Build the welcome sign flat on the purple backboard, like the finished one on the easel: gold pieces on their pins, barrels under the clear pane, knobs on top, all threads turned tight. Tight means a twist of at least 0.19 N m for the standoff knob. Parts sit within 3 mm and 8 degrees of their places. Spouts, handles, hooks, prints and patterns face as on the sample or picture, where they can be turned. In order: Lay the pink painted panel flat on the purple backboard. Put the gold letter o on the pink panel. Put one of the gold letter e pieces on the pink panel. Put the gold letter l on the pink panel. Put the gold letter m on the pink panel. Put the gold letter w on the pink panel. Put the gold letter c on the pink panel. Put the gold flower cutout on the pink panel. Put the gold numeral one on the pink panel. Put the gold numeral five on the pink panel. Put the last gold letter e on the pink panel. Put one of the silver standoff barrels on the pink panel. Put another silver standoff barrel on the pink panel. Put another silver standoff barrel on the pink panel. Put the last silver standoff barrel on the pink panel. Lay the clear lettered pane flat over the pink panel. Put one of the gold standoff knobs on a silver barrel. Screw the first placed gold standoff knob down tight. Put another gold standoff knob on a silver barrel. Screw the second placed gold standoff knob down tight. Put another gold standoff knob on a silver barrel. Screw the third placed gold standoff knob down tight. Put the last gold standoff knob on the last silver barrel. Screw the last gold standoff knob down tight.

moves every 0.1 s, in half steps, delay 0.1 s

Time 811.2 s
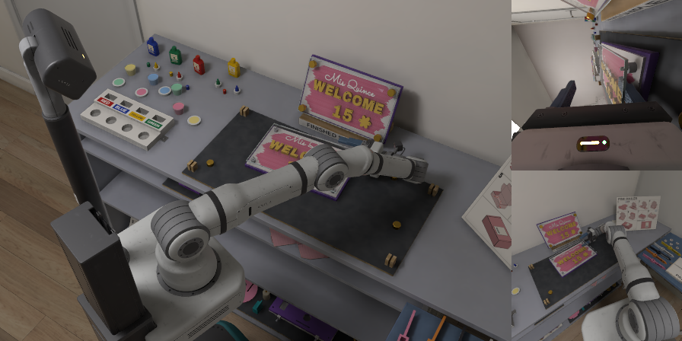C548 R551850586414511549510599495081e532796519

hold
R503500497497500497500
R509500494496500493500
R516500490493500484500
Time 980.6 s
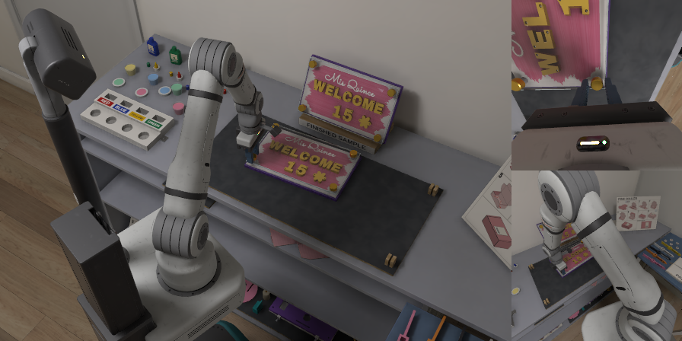C548 R483859588500600500457500410030e466724539

R499498499500382500500
R500498500500382500500
R500500500500382500500
R500500500500388500470
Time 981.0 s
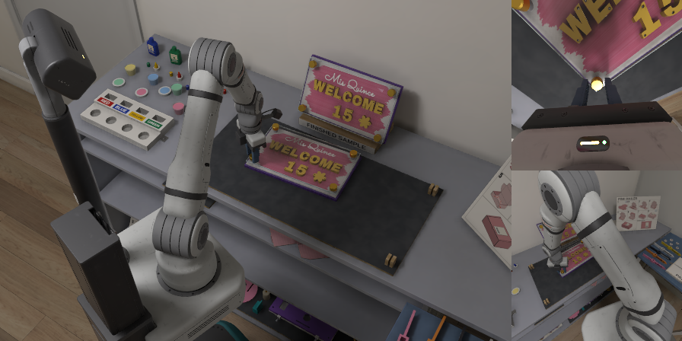C548 R483858588500600500553500415030e466724539

R500500500500426500500
R500500500500476500500
R500500500500542500500
R500500500500594500500
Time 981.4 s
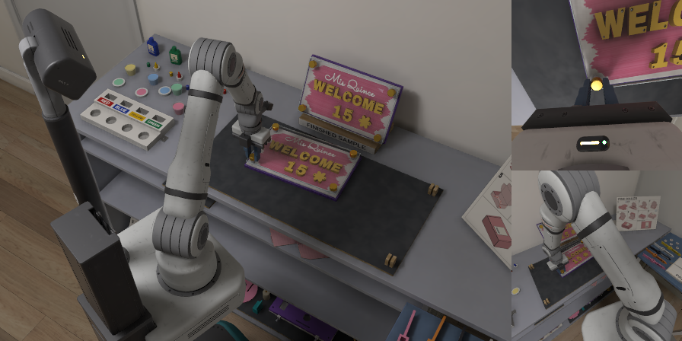C548 R483859588500600500581500442022e466724539

R500500500500614500500
R500500500500618500500
R500500500500620500500
R500500500500620500500
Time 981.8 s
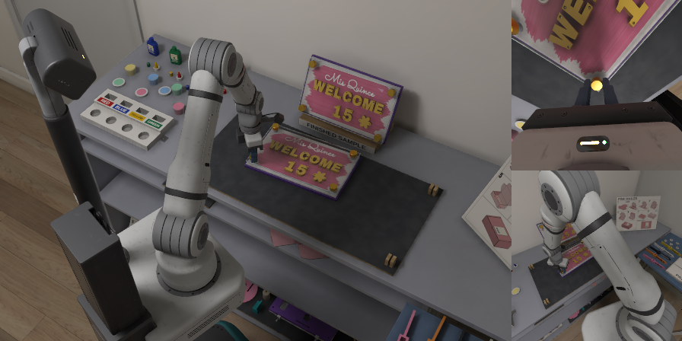C548 R483859588500600500510500400022e467724539

R500500500500618500500
R499500501500618500500
R499500501500620500500
R499500501500620500500
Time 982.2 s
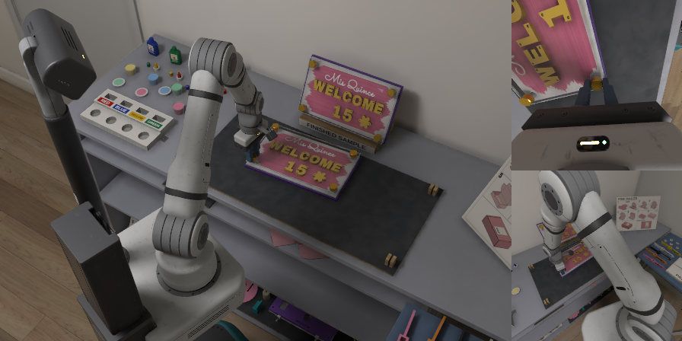C548 R483859588500600500428500430022e467724539

R499500501500618500500
R499500501500618500500
R500500500500618500500
R500500500500618500500
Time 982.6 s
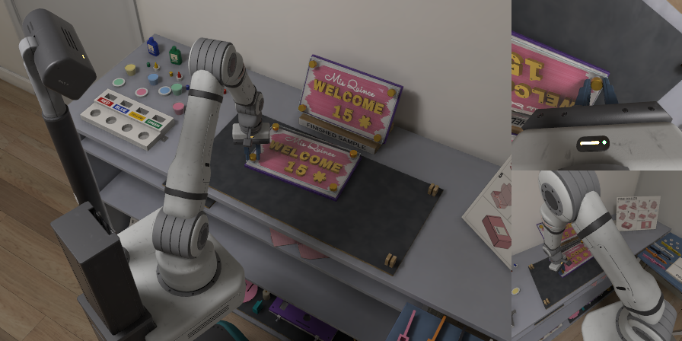C548 R483859588500600500400500502022e467724539

R500500500500620500500
R500500500500620500500
R500500500499618499500
R500500500499618499500
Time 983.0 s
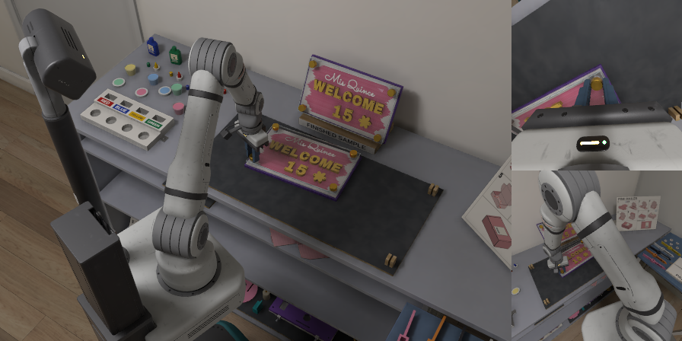C548 R483859588500600501448499586022e467724539

R500500500500620500500
R500500500500620500500
R500500500500618500500
R500500500500618500500
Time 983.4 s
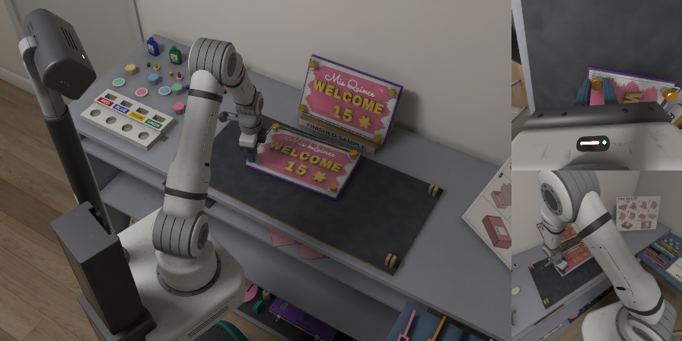C548 R483859588500600501535499594022e466724539

R500500500500620500500
R500500500500620500500
R500500500500618500500
R500500500500610500500
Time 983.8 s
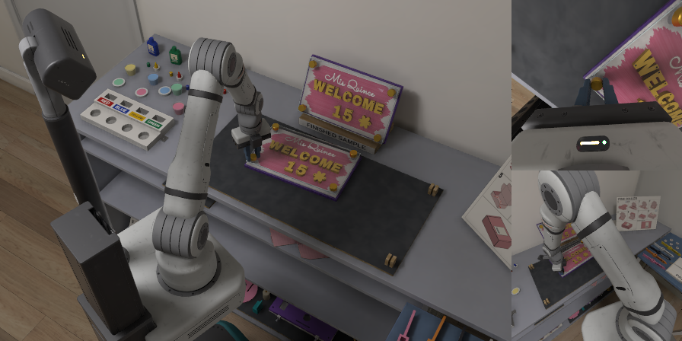C548 R483859588500600501595500531022e466724539

R500500500500570500500
hold
R500500500500504500500
hold
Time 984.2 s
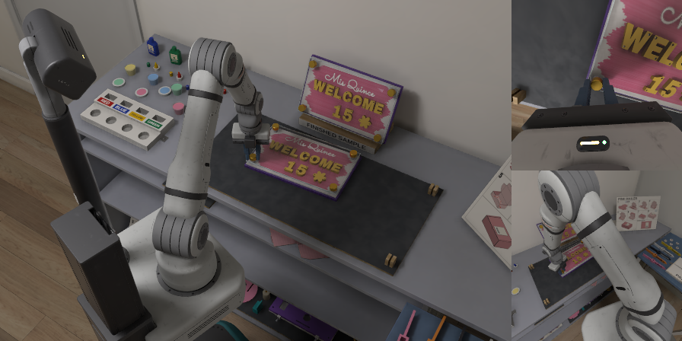C548 R483859588500600500599500490022e466724539

R500500500500492500510
R500500500500450500508
R500500500500406500500
R500500500500386500500
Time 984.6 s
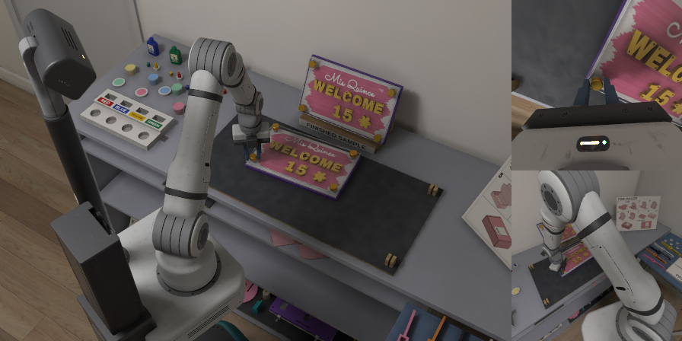C548 R483859588500600500599500515030e466724539

R500500500500382500500
R499500499500382500500
R499500499500382500500
R500498500500382500500
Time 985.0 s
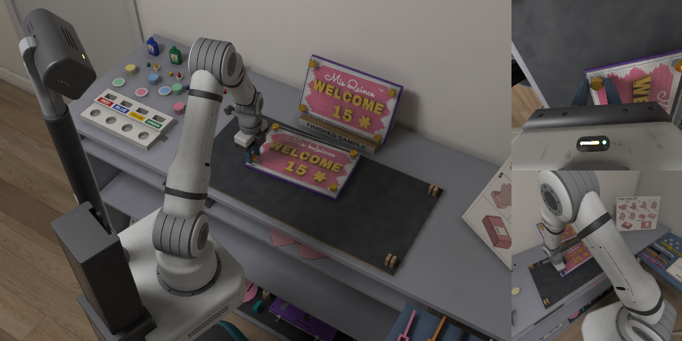C548 R483859588500600501551499586030e466724539

R500498500500382500500
R500500500500382500500
R500500500500382500500
R500500500500382500500
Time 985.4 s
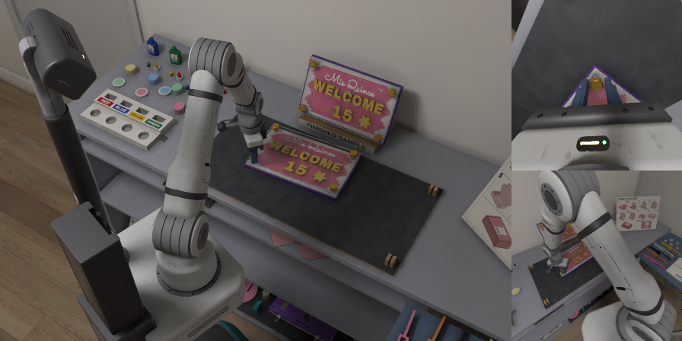C548 R483859588500600501465499594030e466724539

R500500500500382500500
R500500500500382500500
R500500500499382499500
R500500500499382499500
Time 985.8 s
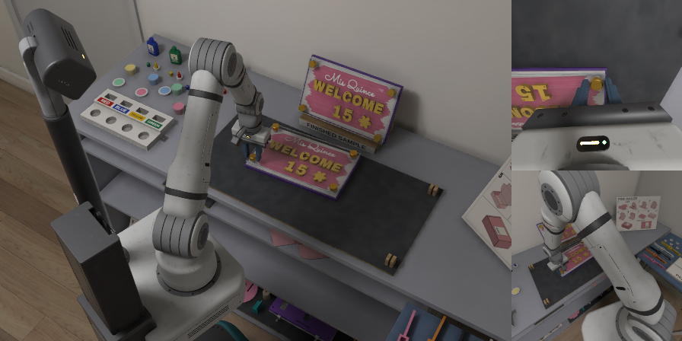C548 R483859588500600501405499531030e467724539

R500498500500382500500
R500498500500382500500
R500500500500382500500
R499500499500382500500
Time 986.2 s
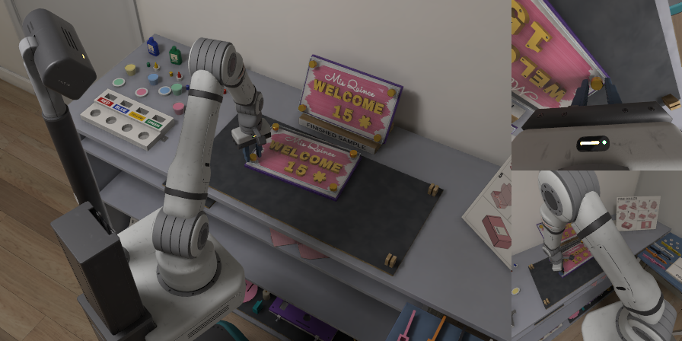C548 R483859588500600500416500445030e466724539

R500500500500382500500
R500500500500382500500
R500500500500382500500
R500500500500382500500
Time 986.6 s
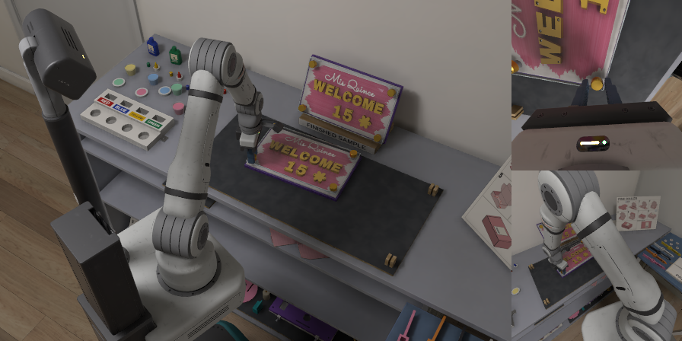C548 R483859588500600500490500401030e467724539

R500498500500382500500
R500498500500382500500
R500500500500390500470
R500500500500428500500
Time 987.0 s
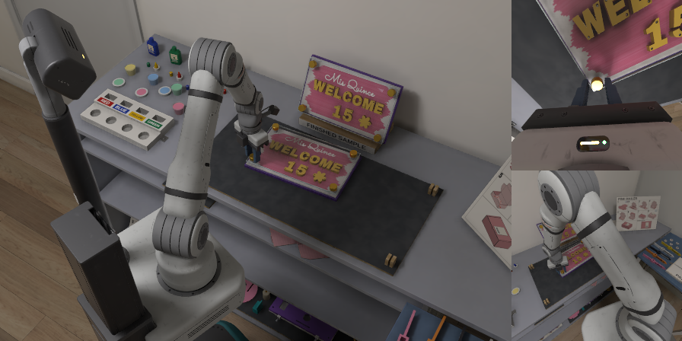C548 R483859588500600500563500422030e466724539

R500500500500476500500
R500500500500540500500
R500500500500592500500
R500500500500616500500
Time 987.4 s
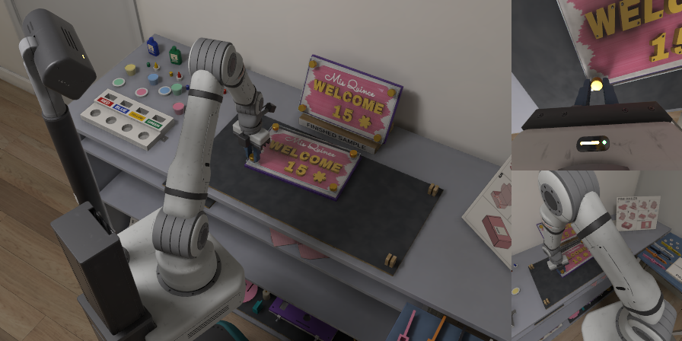C548 R483859588500600500570500428022e467724539

R500500500500620500500
R500500500500618500500
R500500500500618500500
R500500500500620500500
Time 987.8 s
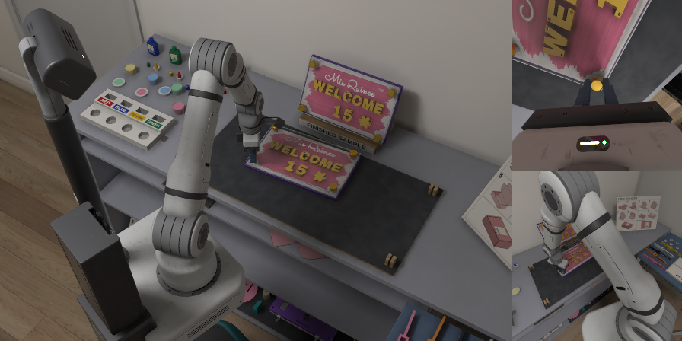C548 R483859588500600500488500401022e467724539

R500500500500620500500
R500500500500618500500
R500500500500618500500
R500500500500618500500
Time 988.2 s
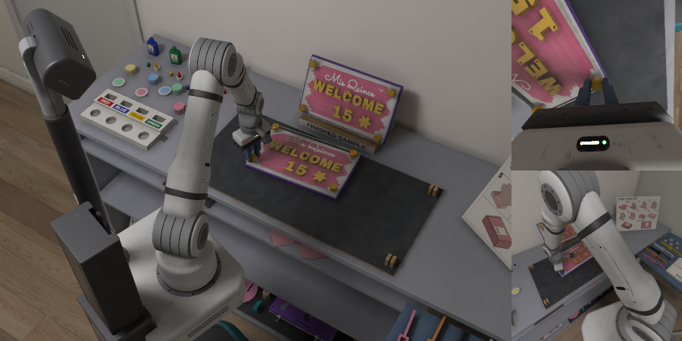C548 R483859588500600501415500448022e467724539

R500500500500620500500
R500500500500620500500
R500500500500618500500
R500500500500618500500
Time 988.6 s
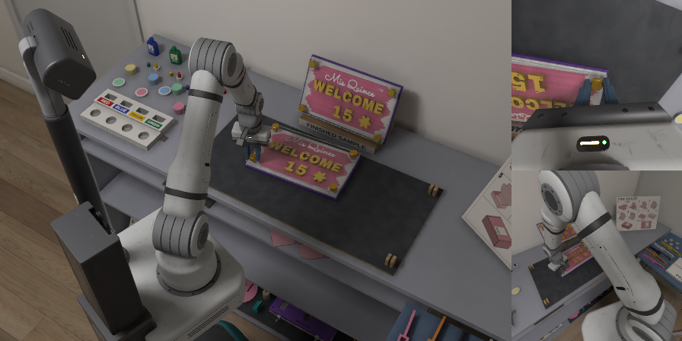C548 R483859588500600501406499535022e467724539

R500500500500620500500
R500500500500620500500
R500500500500618500500
R500500500500618500500
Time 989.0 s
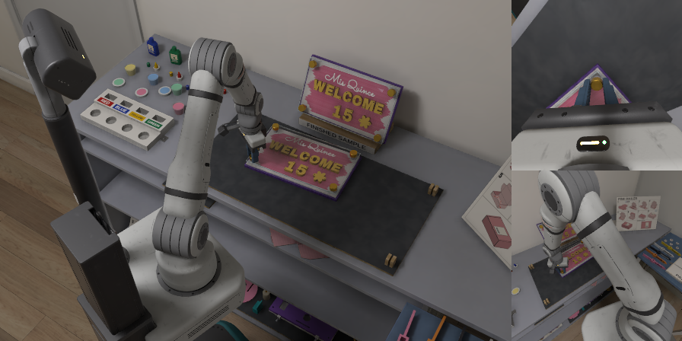C548 R483859588500600501469499595022e467724539

R500500500500620500500
R500500500500620500500
R500500500500618500500
R500500500500618500500
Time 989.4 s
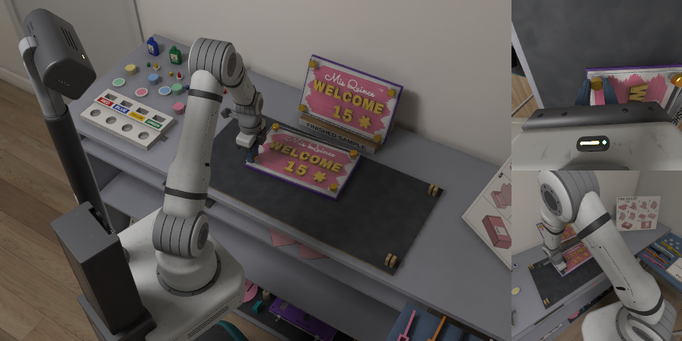C548 R483859588500600500555500584022e466724539

R500500500500620500500
R500500500500620500500
R500500500500610500500
R500500500500568500500
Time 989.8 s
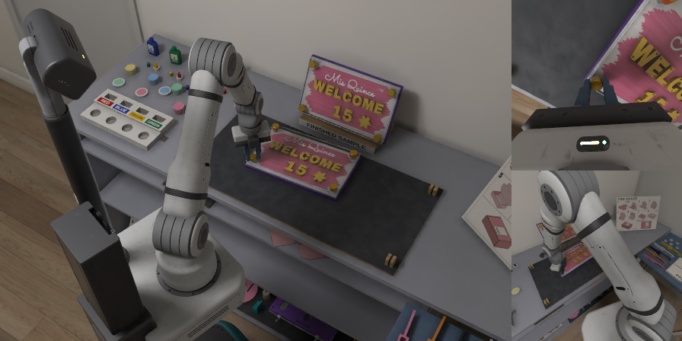C548 R483859588500600500598500520022e466724539

R500500500500524500500
hold
hold
R500500500500452500510
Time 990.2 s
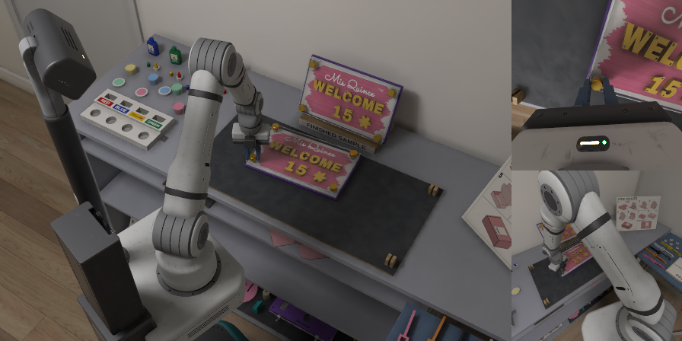C548 R483859588500600500599500490022e467724540

R500500500500406500508
R500500500500388500500
R500500500500386500500
R500498500500388500500
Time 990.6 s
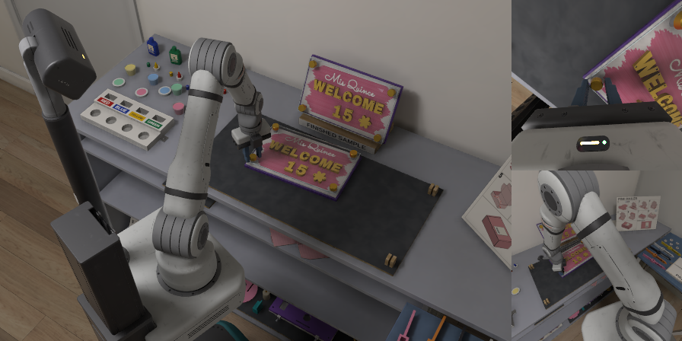C548 R483859588500600500584500554030e466724539

R500498500500388500500
R499500499500386500500
R499500499499386501500
R500500500499388501500
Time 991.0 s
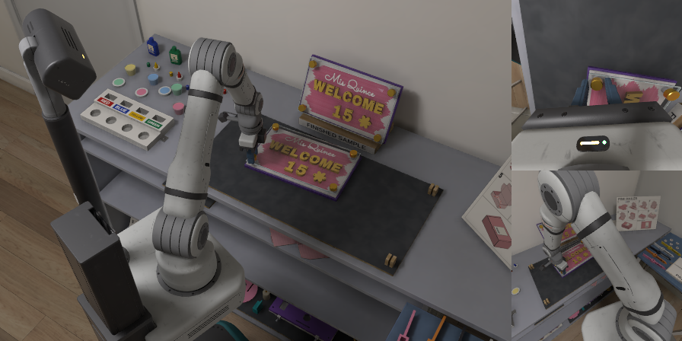C548 R483859588500600501525499597030e466724539

R500500500500388500500
R500500500500386500500
R500498500500386500500
R500500500500388500500
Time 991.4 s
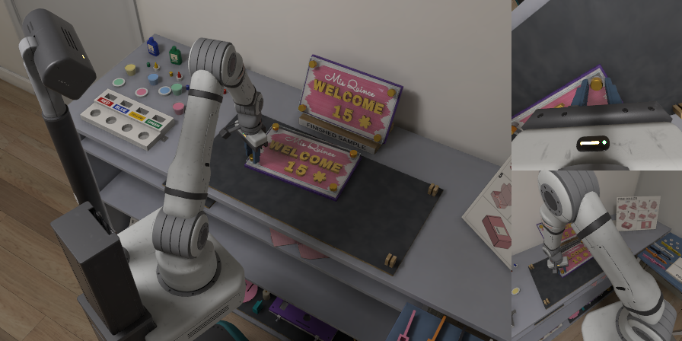C548 R483859588500600500435500576030e466724539

R500500500500388500500
R500500500500386500500
R500500500500386500500
R500500500500388500500
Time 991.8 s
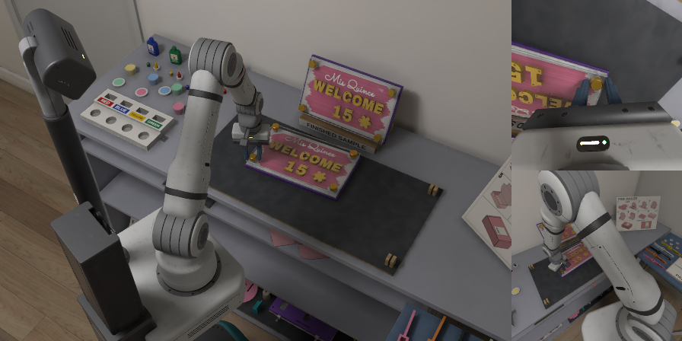C548 R483859588500600500400500501030e467724539

R500500500500388500500
R500498500500388500500
R500498500500386500500
R500500500500386500500
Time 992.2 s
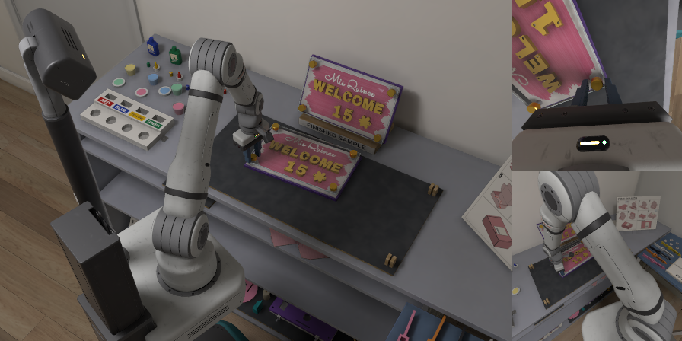C548 R483859588500600500433500426030e467724539

R499500499500394500470
R500500500500430500500
R500500500500478500500
R500500500500538500500
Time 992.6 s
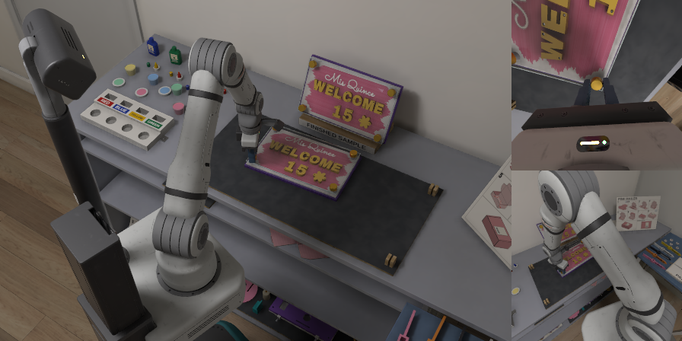C548 R483859588500600500490500400022e467724539

R500500500500588500500
R500500500500610500500
R500500500500614500500
R500500500500614500500
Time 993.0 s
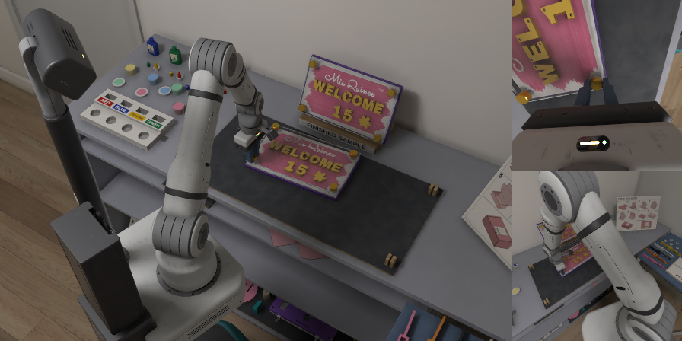C548 R483859588500600500432500426022e467724539

R500500500500614500500
R500500500500614500500
R500500500500614500500
R500500500500614500500
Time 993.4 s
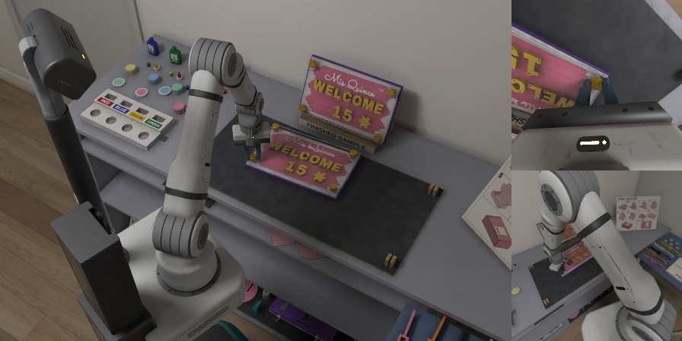C548 R483859588500600501400500503022e467724539

R499500499500614500500
R499500499500614500500
R499500499500614500500
R499500499500614500500
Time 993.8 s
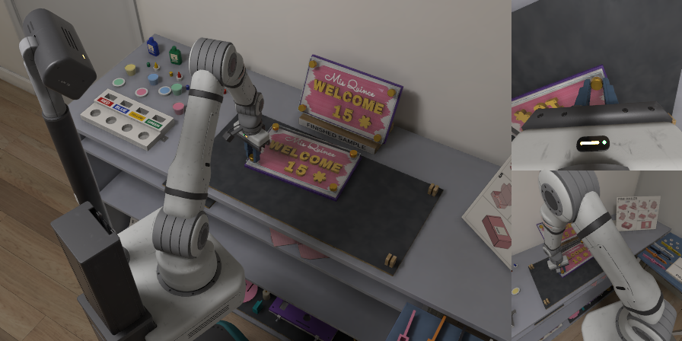C548 R483859588500600501438499578022e467724539

R499500499499614501500
R499500499499614501500
R497500500499614501500
R499500501500614500500
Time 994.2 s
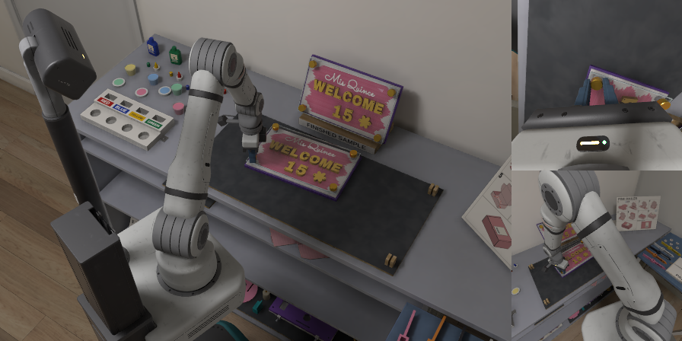C548 R483859588500600501519499598022e467724539

R499500501500614500500
R499500501499614501500
R499500501499616501500
R500500500500618500500
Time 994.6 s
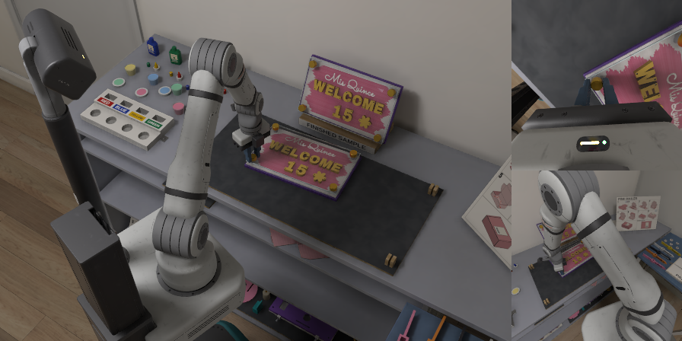C548 R483859588500600500586500551023e467724539

R500500500500610500500
R500500500500568500500
R499500499500526500500
hold
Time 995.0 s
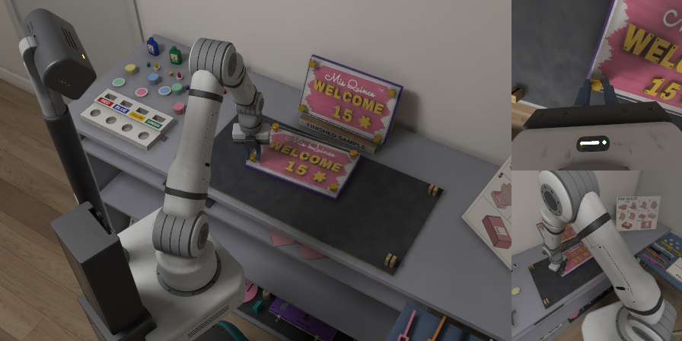C548 R483859588500600500600500491022e467724540

hold
R499500499500502500510
hold
hold
hold
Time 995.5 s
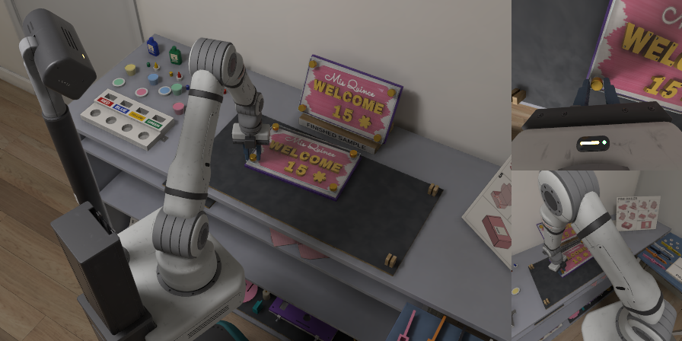C548 R483859588500600501599500490030e467724539

R500498500
R500488500
R500472500
R499448496
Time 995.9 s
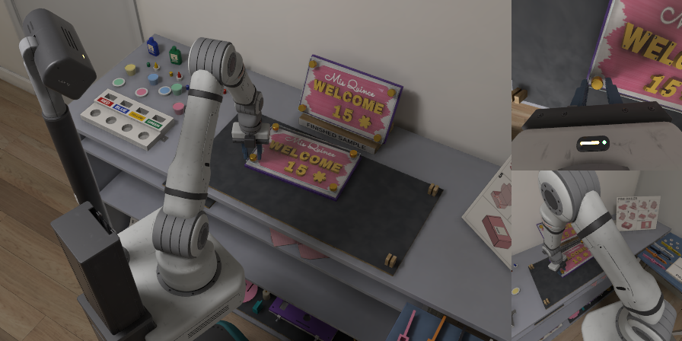C548 R483858588500600501599500490032e466723539

R496428493500500500528
R488412481
R479406470
R477414461
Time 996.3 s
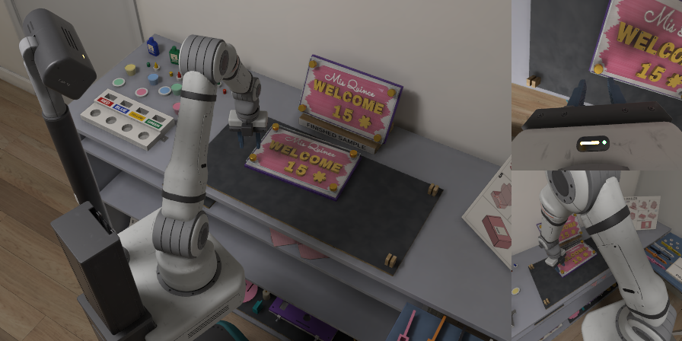C548 R481841585500600501599500490044e463715530

R477430461
R481452471
R489472483
R494488491
